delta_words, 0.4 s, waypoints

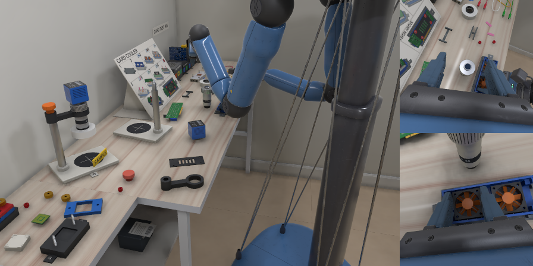R 98 617 1499, -67 72 18, 27 0 96, 49. L 2 418 1505, 5 67 74, 100 0 -7, 70. Base. Camera 646, -1 45 89, 100 2 0

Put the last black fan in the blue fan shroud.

R right 1 down 2 open 10 B500500500
